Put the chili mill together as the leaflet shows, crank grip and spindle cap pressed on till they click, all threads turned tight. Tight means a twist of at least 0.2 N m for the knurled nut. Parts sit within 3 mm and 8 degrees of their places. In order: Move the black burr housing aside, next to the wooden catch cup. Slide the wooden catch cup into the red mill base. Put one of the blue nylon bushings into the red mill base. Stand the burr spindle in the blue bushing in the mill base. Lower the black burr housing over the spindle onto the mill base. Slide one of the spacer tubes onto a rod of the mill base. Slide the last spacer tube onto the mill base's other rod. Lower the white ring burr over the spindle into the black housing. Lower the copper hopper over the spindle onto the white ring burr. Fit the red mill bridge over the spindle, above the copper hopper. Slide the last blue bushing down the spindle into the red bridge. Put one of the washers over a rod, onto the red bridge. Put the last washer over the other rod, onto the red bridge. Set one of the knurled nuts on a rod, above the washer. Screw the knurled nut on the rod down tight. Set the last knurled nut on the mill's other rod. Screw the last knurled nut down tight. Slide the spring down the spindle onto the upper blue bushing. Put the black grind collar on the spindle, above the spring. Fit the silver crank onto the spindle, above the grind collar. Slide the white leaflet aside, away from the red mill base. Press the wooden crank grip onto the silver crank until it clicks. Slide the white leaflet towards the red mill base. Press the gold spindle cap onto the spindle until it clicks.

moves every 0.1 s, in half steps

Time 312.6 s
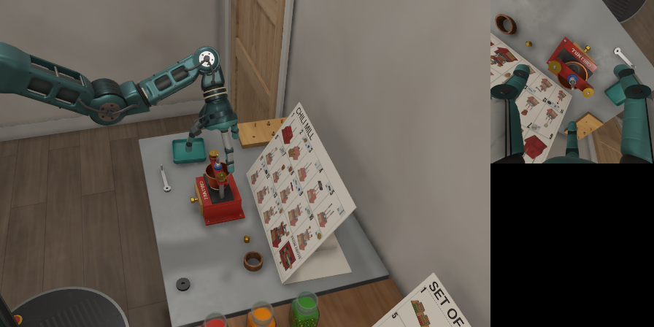C542 R492703488499600499456500590148t500417653i571541654m429541653e426659478

hold
hold
R501494487500502500500t500507500i498499500m503498500
R502492471500506500500t500514500i493496500m508496500
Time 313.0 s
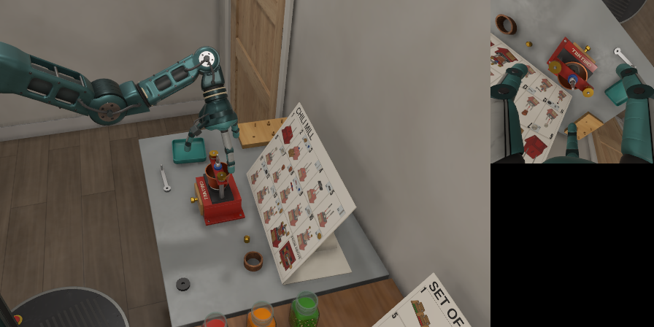C542 R492703487500600499456500590148t500417653i572542653m428542653e426660477

R502498459500508500500i491495500m510494500
R502506448500508500500t500508500i491495500m509495500
R500514438500510500500t500505500i491495499m509495499
R499520434500512500500t500504500i491495499m509495500
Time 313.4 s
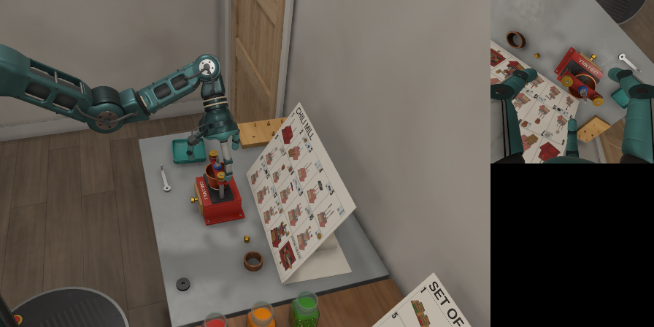C542 R493703476500600500462500593122t500431653i560535653m440535653e426662472

R497522435500514500500t500504500i491495500m510494500
R494522434500514500500t500506500i490494500m511494500
R493522434500512500500t500507500i490494500m510494500
R490524433500512500500t500508500i490494500m510494500
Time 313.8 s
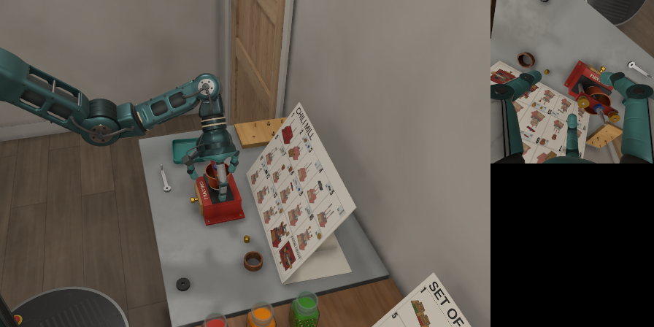C542 R492708462499600500471500596098t500438653i548528653m453527653e425666464

R488524434498514501500t500508500i490494499m510494498
R486524435498514501500t500508500i490494495m510494494
R485526437499512498500t500508500i490494490m510494489
R483526438499512498500t500509500i489494486m511494487
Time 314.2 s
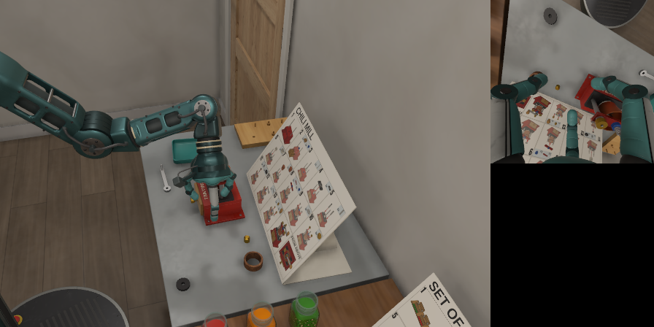C542 R489714448500600500481500598071t500448653i535520648m466520646e422670457

R481528437500512500500t500512494i496498493m504498493
R479528437500512500500t500512490i496498494m503498495
R478530440498512501500t500511487
R476532443498512501500t500509494m502499498
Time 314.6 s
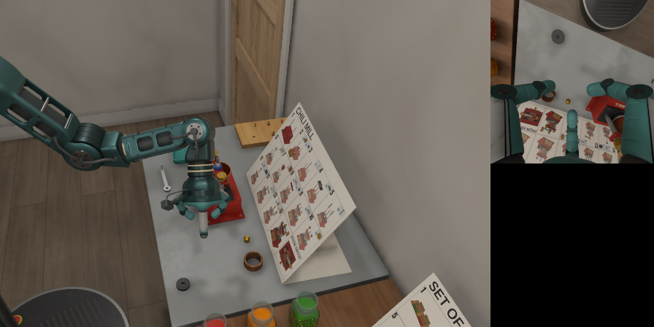C542 R485720434500600500490500599051t500464643i528516638m472516637e418673451

R475536445500512500500t500504502i495497497m505497497
R474538448499512498500t500498501i500500499m500500499
R475542450497512499500t500501495i501500500
R474546454498512501500t500500497i499499500m501499500
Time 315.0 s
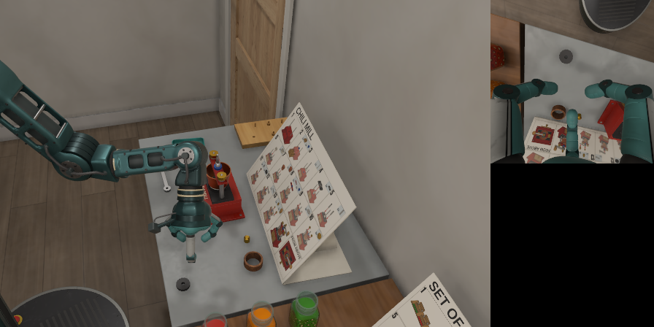C542 R479728423500600499499501600046t500467641i526515636m474515636e414677446

R476552460500510500500t500500499i501500501m499500501
R479556467500508500500t500500499i499500500m501500500
R481558477500506500500t500502497i501501501m499501501
R486556486
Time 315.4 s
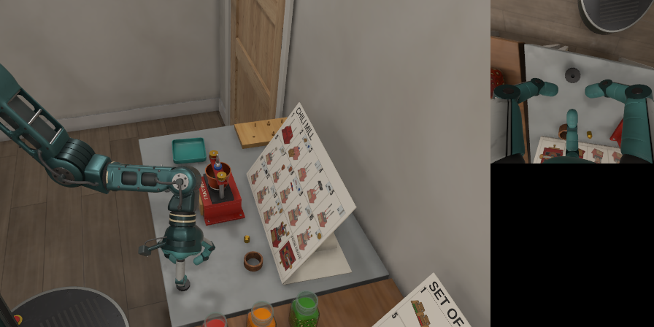C542 R475740416499600500505500600045t500468638i526515636m474515636e411678443

R489550493499502498500
R491542499
R494532502
R498522501500500500500
